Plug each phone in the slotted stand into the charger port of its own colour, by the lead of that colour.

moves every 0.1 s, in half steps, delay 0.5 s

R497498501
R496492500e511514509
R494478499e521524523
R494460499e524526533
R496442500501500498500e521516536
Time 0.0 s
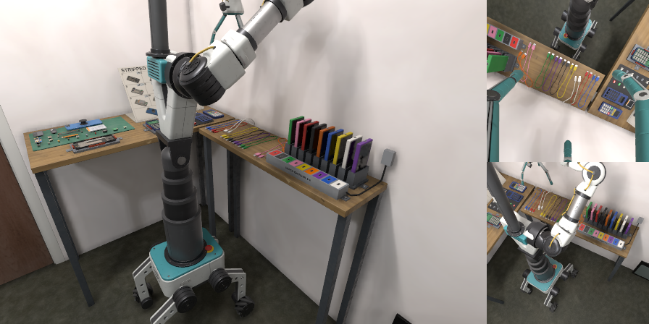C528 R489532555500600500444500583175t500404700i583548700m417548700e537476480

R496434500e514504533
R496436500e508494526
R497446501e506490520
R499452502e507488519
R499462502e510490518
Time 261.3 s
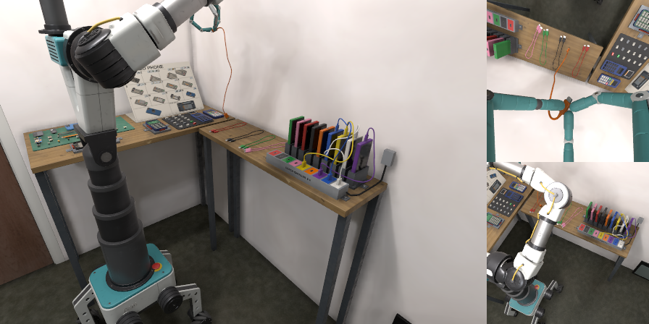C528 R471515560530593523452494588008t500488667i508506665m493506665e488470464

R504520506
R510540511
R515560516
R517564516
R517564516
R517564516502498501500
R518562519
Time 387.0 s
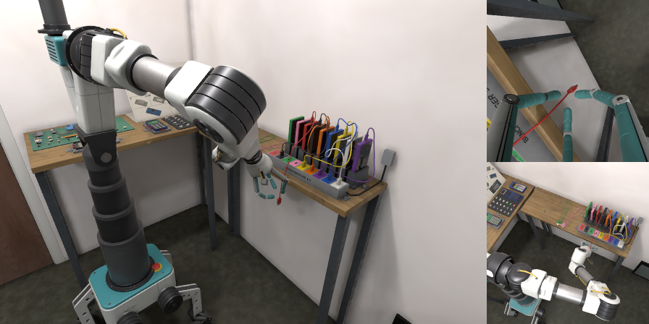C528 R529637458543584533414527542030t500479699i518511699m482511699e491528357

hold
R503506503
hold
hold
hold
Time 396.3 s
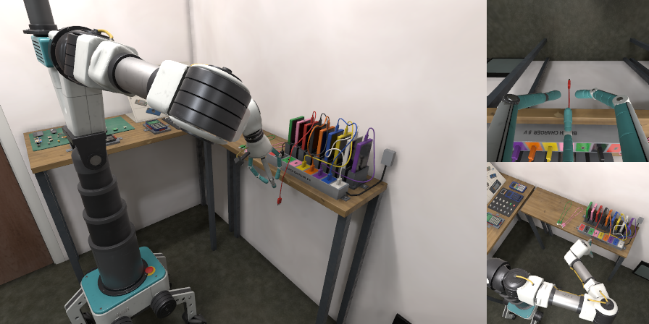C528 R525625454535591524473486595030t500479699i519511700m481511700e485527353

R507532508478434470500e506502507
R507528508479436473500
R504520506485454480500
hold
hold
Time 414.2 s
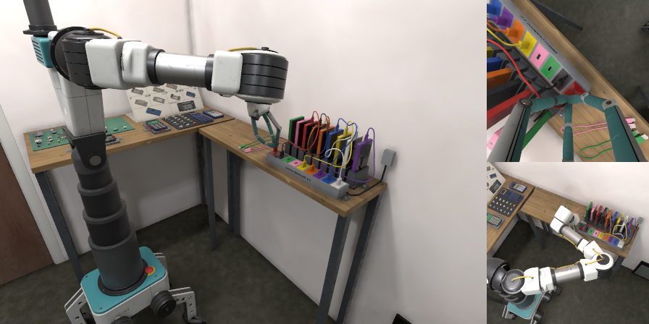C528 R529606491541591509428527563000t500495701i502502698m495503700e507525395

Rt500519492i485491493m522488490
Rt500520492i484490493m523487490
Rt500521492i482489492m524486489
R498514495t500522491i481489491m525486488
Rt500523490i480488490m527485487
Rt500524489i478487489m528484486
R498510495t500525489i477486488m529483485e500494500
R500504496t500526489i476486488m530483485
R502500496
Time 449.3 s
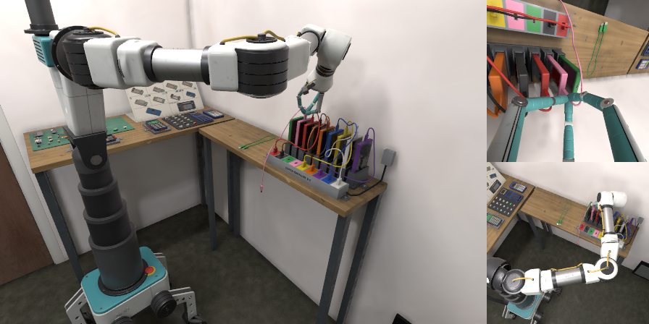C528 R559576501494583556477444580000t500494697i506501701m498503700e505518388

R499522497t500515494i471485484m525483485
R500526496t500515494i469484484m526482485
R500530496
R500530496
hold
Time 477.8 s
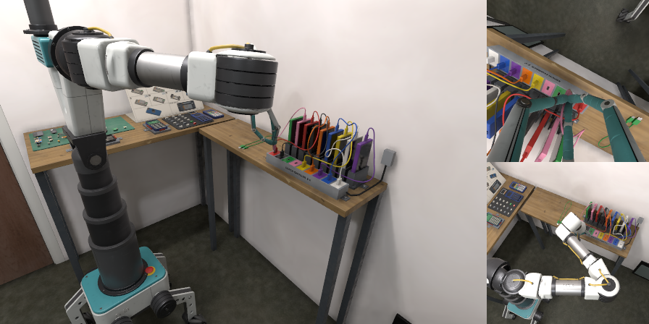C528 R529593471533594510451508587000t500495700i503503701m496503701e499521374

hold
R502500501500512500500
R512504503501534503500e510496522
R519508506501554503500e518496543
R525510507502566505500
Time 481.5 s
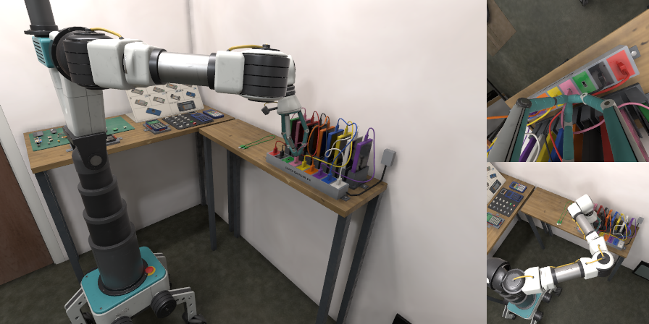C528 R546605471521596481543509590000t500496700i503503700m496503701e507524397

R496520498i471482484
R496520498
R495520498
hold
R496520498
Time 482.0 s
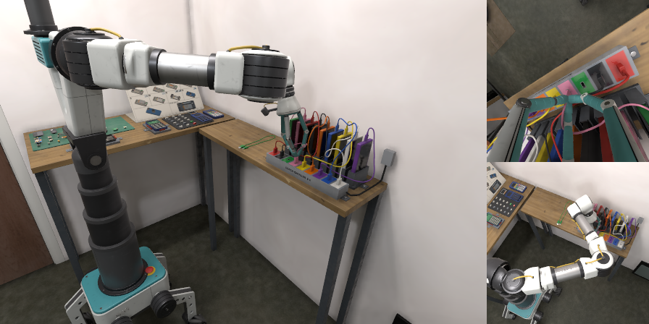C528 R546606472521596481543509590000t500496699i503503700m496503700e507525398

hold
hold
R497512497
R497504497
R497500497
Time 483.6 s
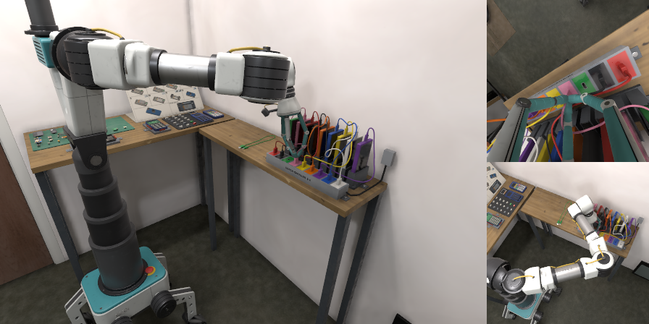C528 R546607471521596481543509590000t500496699i503503701m496503700e507525397

Rt500496499i503500498m498501498
Rt500489500i510505499m491505499
Rt500489500i510505499m491505499
Rt500491500i510505500m491505500
Rt500498500i507504500m493503500
Ri505503501
hold
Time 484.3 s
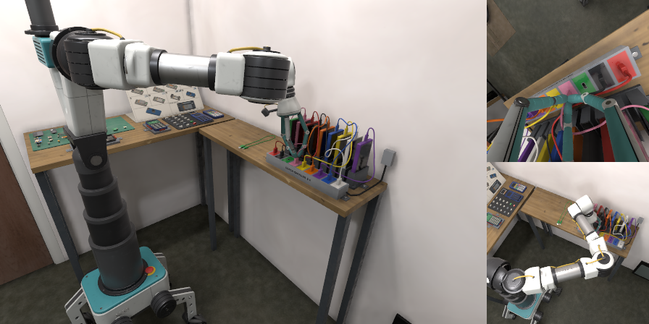C528 R546607471521596480543509590004t500490699i506504699m493505699e507525397

Rm498501501
Rm499501501
hold
Rm501500500
Ri501500501
Ri500500501
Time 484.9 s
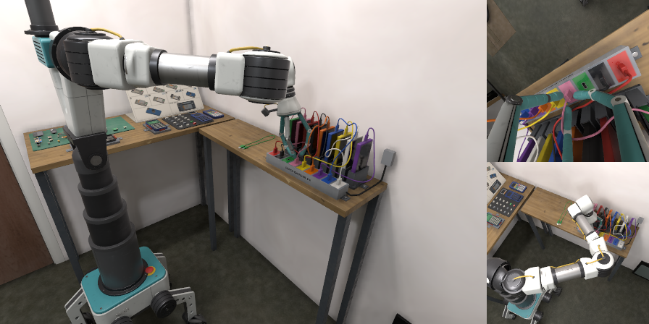C528 R546606471521596480543509590023t500483699i516509700m484509700e507525397

R497496501m501500500
R491476505m501499500
R487446509
R472420514502502501500i499500500
R457408513505504504500e499466493
R428410503514508513500i499499499e492466464
R398420493522514523500e484472433
R374440502528522530500e484482438
R367458527524530533500
R384488572512536532500
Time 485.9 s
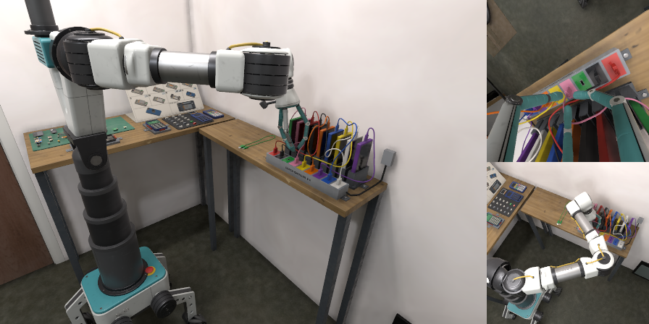C528 R543596473520596481543508590021t500483699i515509700m485508699e507521397

R411514613497538527500
R434536639487540525500
R450550649482538520500e516516672
R460556636484532517500e504520660
R471562617485520513500
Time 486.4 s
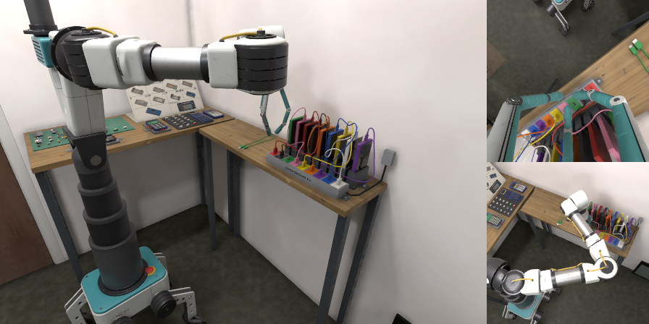C528 R519585478501600495556503583021t500483699i514508699m485508699e506517391

R482568597489512510500
R492574584491504509500
R497574573491502509500
R499570565492500507500
R498550548
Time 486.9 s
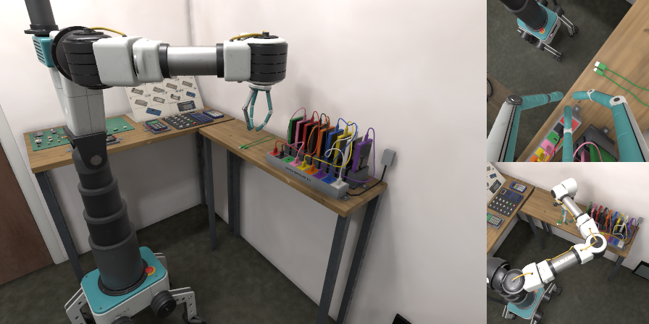C528 R507595505483598486573522565021t500483699i514508699m485508699e509520424

R497528527
R498508510500500500500
hold
hold
hold
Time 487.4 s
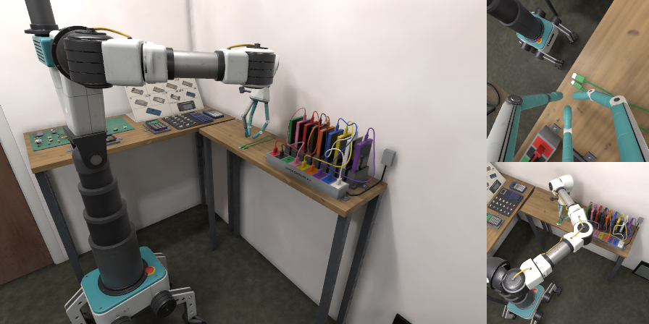C528 R506610520476595480572531562021t500483699i514508699m485508699e504528445

R493512506t500503500i497499500m503498500
R489526510501498498500t500505500i496498500m504498500
R487538514i496498500m504498500
R487540514501498498500i498498499m503498499
R490536508t500508497i490494496m511494496e493514515
R493528506t500503499i497498499m503498499
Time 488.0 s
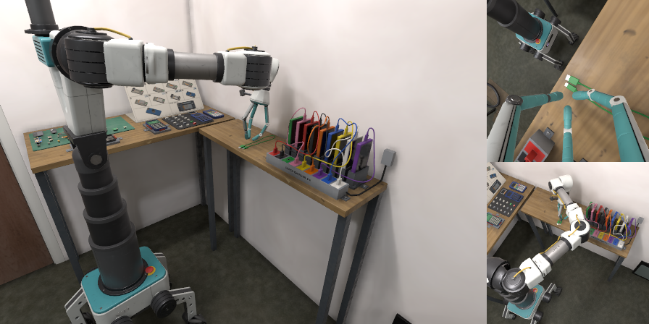C528 R506611522476595480572532562020t500483699i514508699m485508699e503530447

R495520502t500508497i490494496m510494496
R497514501t500499501i500500501m501500501
R496508498t500497502i504503502m496503502
R495502496m496503502
R487500490t500497501
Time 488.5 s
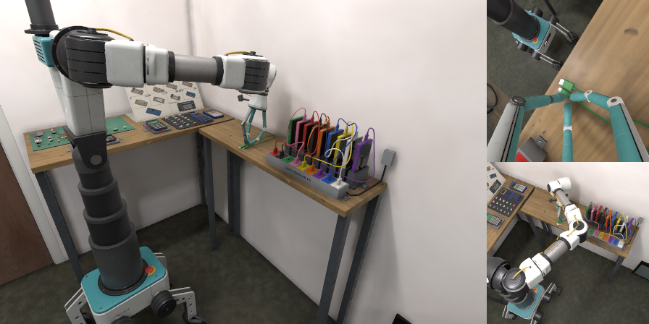C528 R505619524477595480572531562001t500492698i506503697m495503697e502533450

R479500484500502500500
R471500478500504500500
R468500474t500499501
R468500474500504500500t500499501
R470500475m499499500
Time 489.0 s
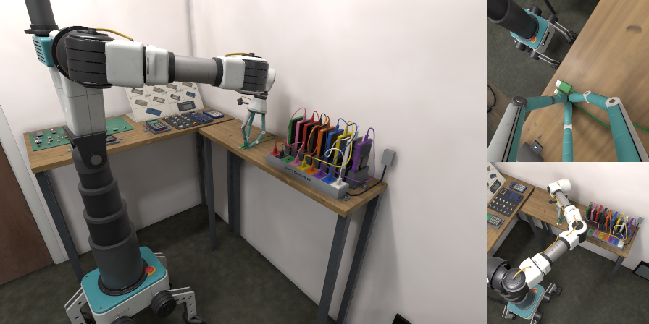C528 R504621524477595480572531563007t500491699i509505699m492505699e502534450

R475500482i500499500
hold
hold
Rt500501500m500499500
hold
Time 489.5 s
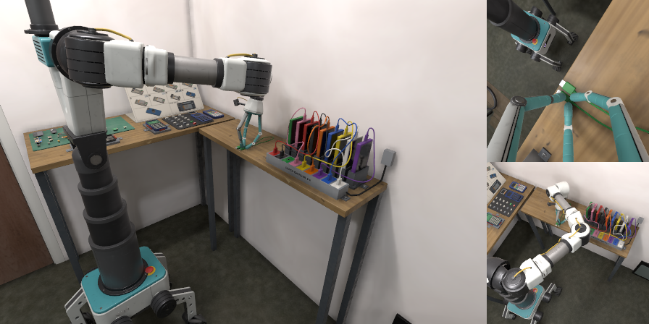C528 R499621520477595481573530561010t500489700i510506699m491506699e504534444

hold
R496500498500502500500
R498492499
R500486500500506500500t500502499
R503484499500514500500m501498500
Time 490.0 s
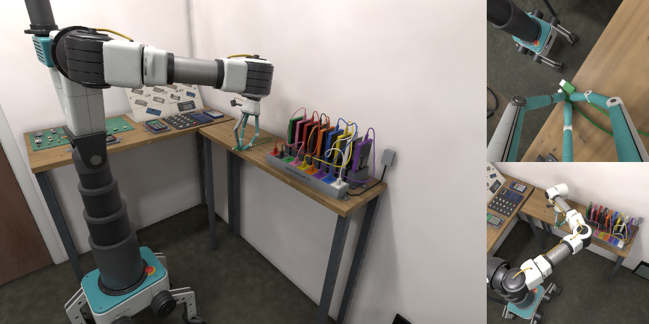C528 R497621518477595481573530561010t500488700i510505699m490506699e504534442

R503486499500526500500t500500499m501500500
R504490500500534500500t500499500
R504492500500534500500m500501500
R502494501500524500500
R500496500
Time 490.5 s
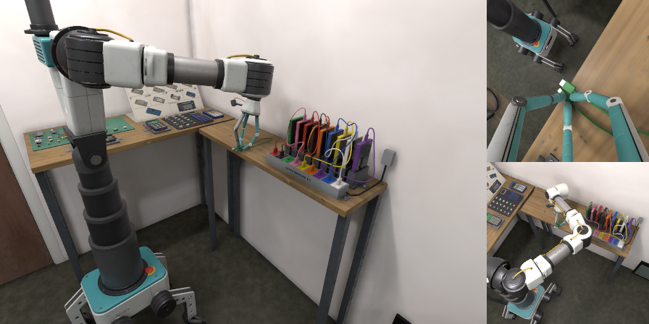C528 R497620518476595481575531559009t500490699i510505699m490505700e505534442

hold
hold
hold
R496500500500494500500
R493504501500488500500e498496510
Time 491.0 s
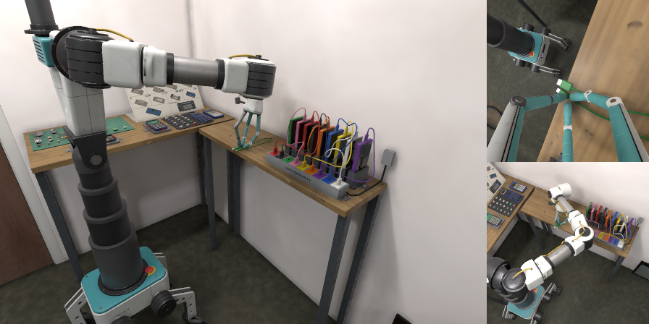C528 R498619519472595486585531543009t500489699i510505699m491505700e505534438

R493508501
R495510502
R496510498
R496508498
R493504497
R487500494
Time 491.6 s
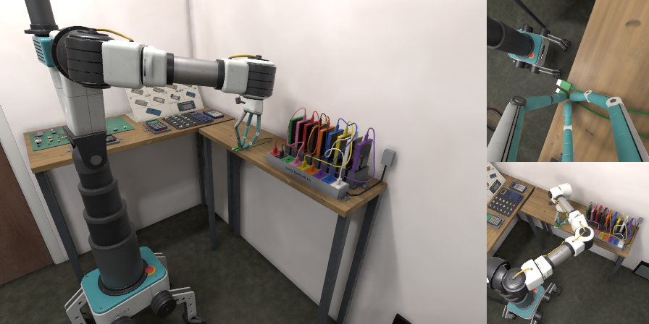C528 R498619519473595485583531545009t500489699i510505699m491505700e505533439

R482500492
R480500491501500498500
R483500490507500490500
R484500491513500482500
R486500492518500475500m498500501
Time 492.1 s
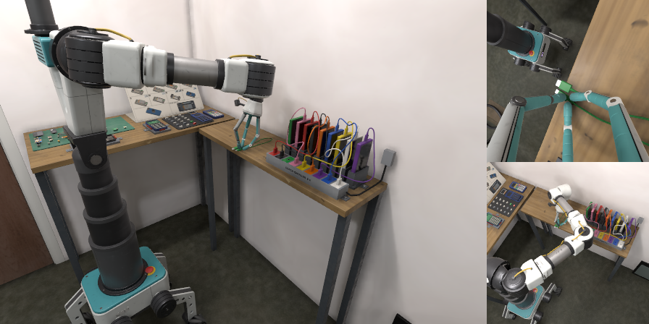C528 R498621518473595485583531547008t500489699i510505699m491505699e505534439

R486500492521500472500
R488500492524500471500i500500501
R488500492524498471500
R488498492522500471500t500501501
R487498494521500474500i499500500
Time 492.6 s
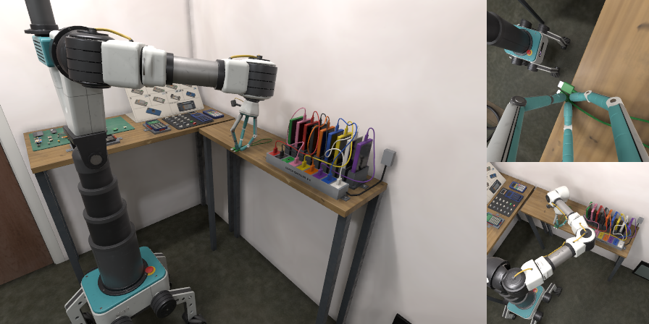C528 R495621517479597489585523548008t500489699i509505699m492505699e507533433

R490498498515500481500t500502500i499500499
Rm500500499
hold
R497500501m501500500
hold
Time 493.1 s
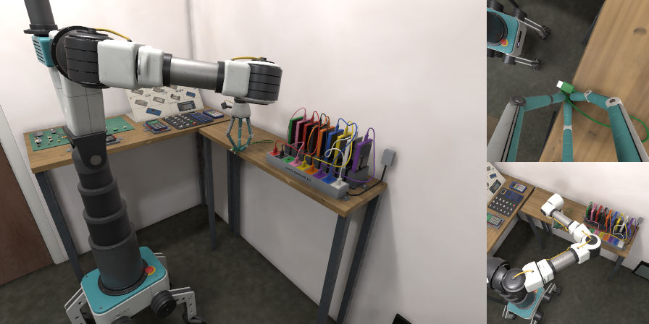C528 R495622516499600505587498550010t500488700i510505700m490505700e508534422

Rt500503499
hold
Rt500502500i496498501m505497500
Rt500501500
Rt500502499i499499499m502499499
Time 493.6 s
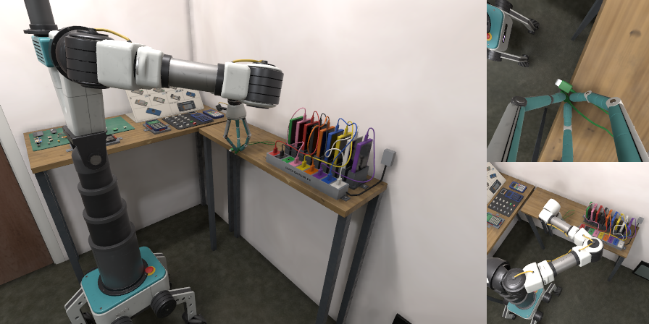C528 R494621516506599510586490549009t500488700i509505699m490505699e508535420

Rt500511496i491494495m510494495
hold
Ri492495497
hold
Rt500508498
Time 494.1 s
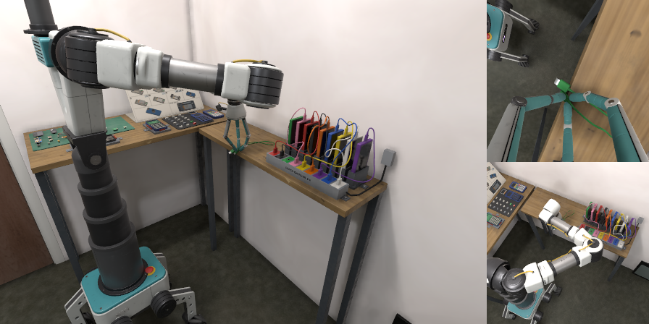C528 R494621516506599510586490550007t500488700i507505701m493504700e508535420

hold
hold
R495492498
R486484492e502488490
R477470483
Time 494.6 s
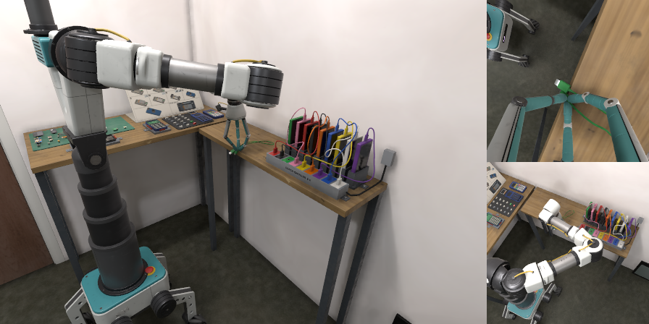C528 R494621516506599510586490550001t500491699i505503698m495503699e508535420

R472456480
R468440479
R471430478
R475440482
R485460489
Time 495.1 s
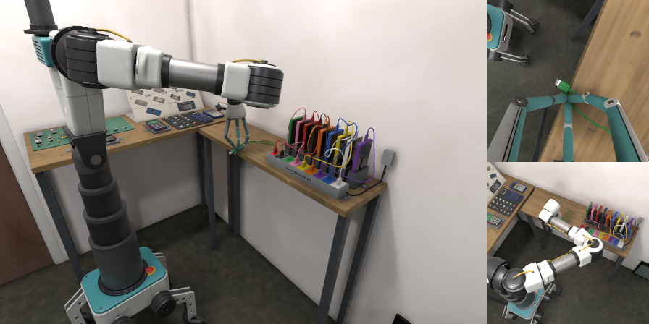C528 R493620516506599510586490550001t500492699i505504698m495504699e508533419

R491482496
hold
hold
hold
hold
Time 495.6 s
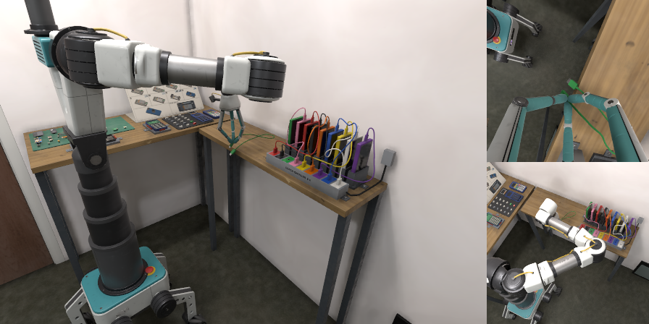C528 R488609511506599511586490550001t500492699i505504698m495504699e509528416

hold
hold
hold
hold
hold
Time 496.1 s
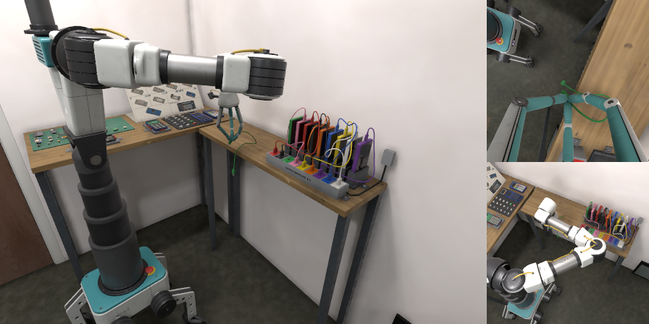C528 R487608511506599510586490550001t500492699i505504698m495504699e509528416

hold
hold
hold
hold
hold
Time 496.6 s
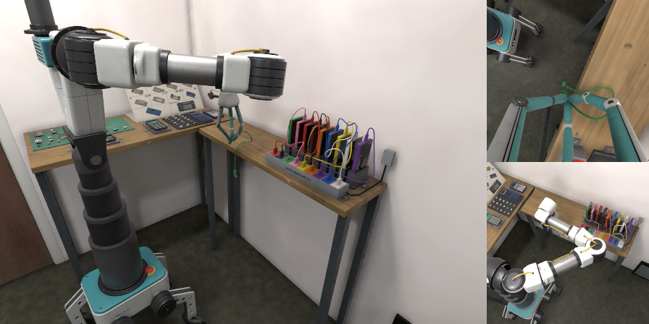C528 R488608511506599510586490550001t500492699i505504698m495504699e509528416

hold
hold
hold
R493470481494500504500
R491440463490500508500
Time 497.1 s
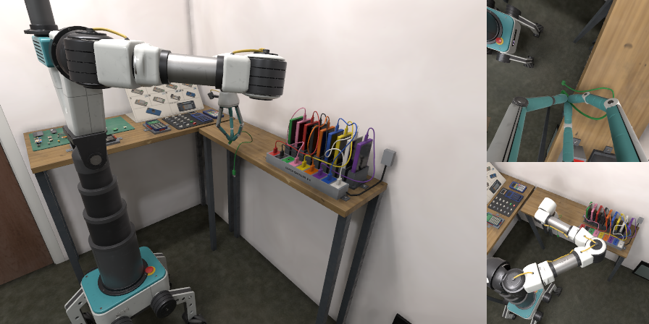C528 R487608511506599510586490550001t500492699i505504698m495504699e509528416

R494408445483500512500e502444472
R500396436480504515500e501438465
R509402442483524512500e499444464
R518416451488546508500e497458463
R527430460492564503500e496464461
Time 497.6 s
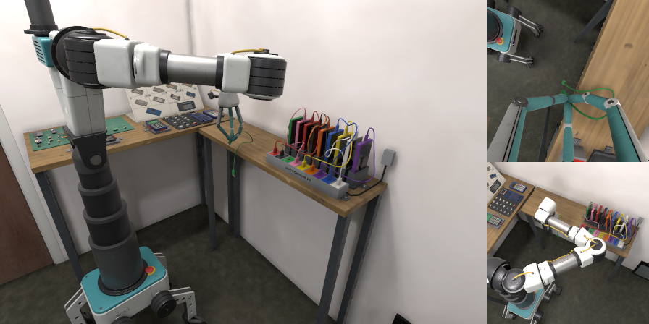C528 R487606510505600508586492550001t500492699i505504698m495504699e509526415

R538436465493572501500
R543440469493574501500
R546444472493574501500
R549448479494574499500
R552452486493572497500
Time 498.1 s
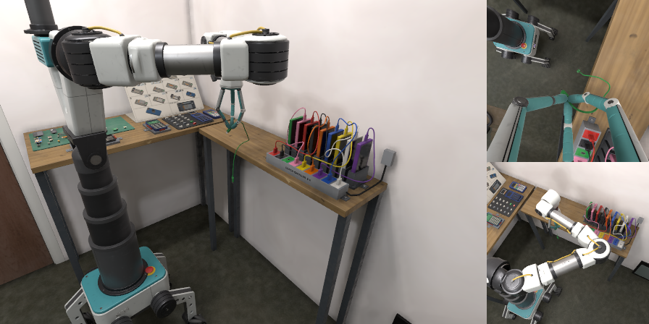C528 R488587497497600499593503536001t500492699i505504698m495504699e509515408

R557456500490566484500
R560460512486560472500
R567468532481554460500e501462571
R571476548478550452500e494438600
R576484559475548449500e483416620
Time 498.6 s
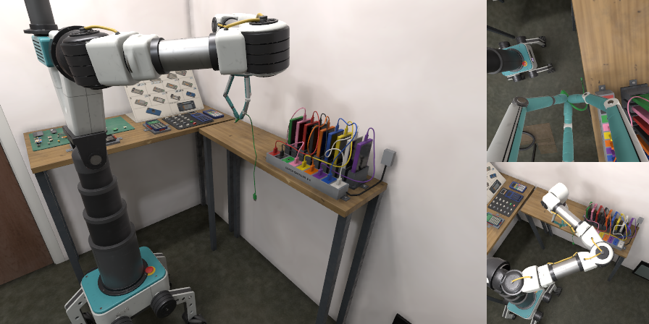C528 R498576491495600496598504483001t500492699i505504698m495504699e508510403

R578488564473546448500e470408634
R581492563476540452500e464426633
R580494561479534460500e459446629
R582496557483528466500e462478621
R582498557485524469500e463500615
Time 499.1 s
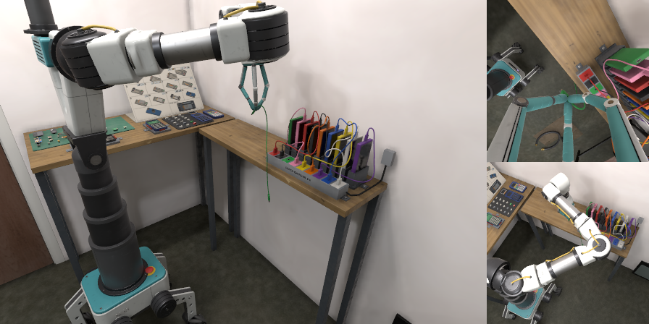C528 R514569495513598483581480446001t500493699i505504698m495504699e507500419

R581500554485522471500
R577504548486520474500
R567510522489516480500
R555518494
R539526478
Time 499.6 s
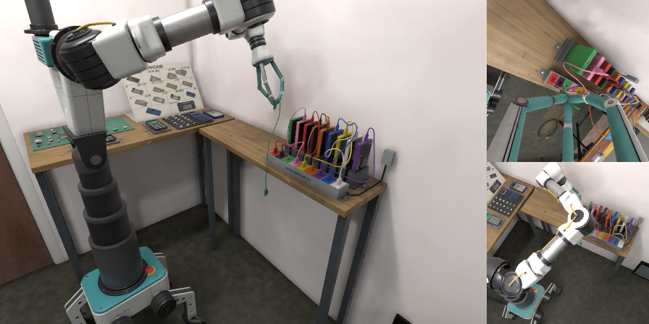C528 R532568506533586461554449433001t500493699i505504698m495504699e499490446

R524532476499500497500
R509526484
hold
R496502500501500498500
hold
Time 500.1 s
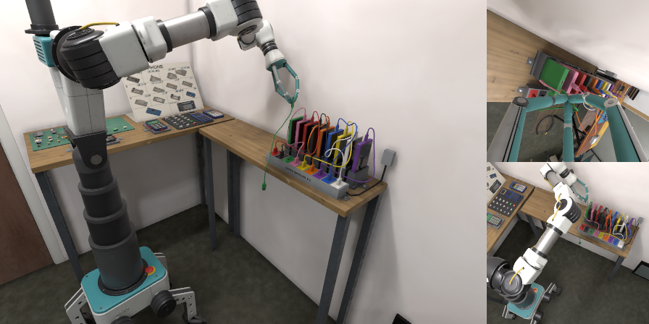C528 R548570511539577450538437432001t500493699i505504698m495504699e496496459

hold
hold
hold
hold
R497498501500498500500
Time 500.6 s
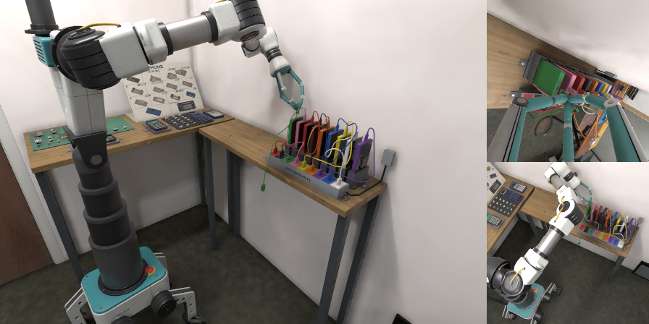C528 R550574509539577450537437432001t500493699i505504698m495504699e497498458

R497504501494492504500
R499510502490486508500
R497512503490486508500
R497512503
R497510501
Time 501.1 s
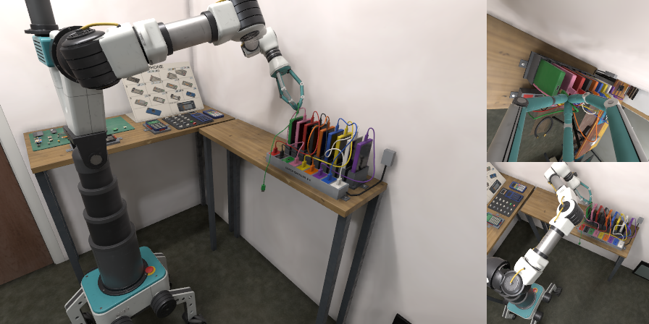C528 R550574509540577450537437432001t500493699i505504698m495504699e497498458

R498508499
R498504499
Rt500507498i492494497m509494496
Rt500508497i491493496m511493495
Rt500509497i490492496m512492495
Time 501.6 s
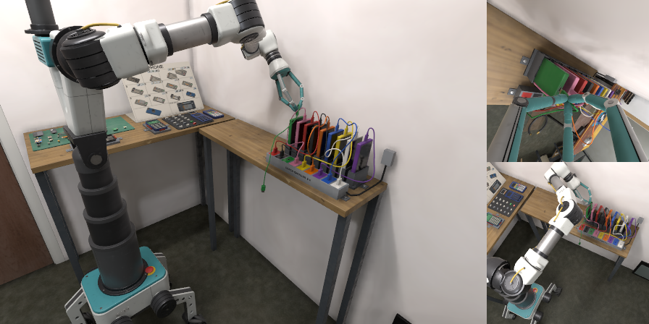C528 R550576509540576449544435438001t500493699i505504698m495504699e496500460

Rt500510497i488491495m513491494
Rt500511496i487490494m515490493
Ri486489493m516489492
Rt500512495i484488492m517488491
Rt500513495i483488492m518488491
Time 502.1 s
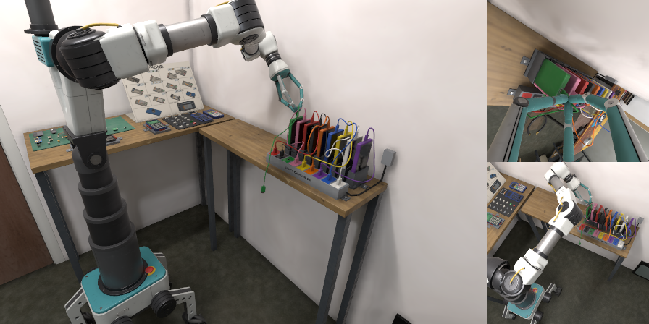C528 R551577509540576449544435438000t500494698i505505699m495504699e496500460

Rt500514494i482487491m520487490
R498502504t500509496i488490494m514490493
R500504504
R499508506t500510497i487489494m515489493e495506511
R498512504t500511496i486489493m516488492
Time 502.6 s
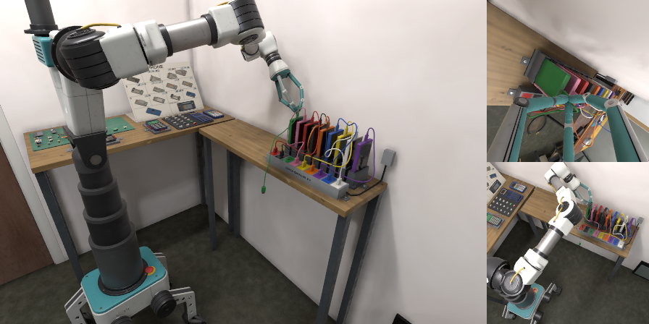C528 R551577509540576449544435438000t500495698i505505699m495505699e496500460

R497514503t500512496i484488492m517487491
R497518501t500512495i483487491m519486490
R497522503t500513495i482485491m520485490
R499522502t500513495i481484490m521484489
Rt500514494i480483489m523483488
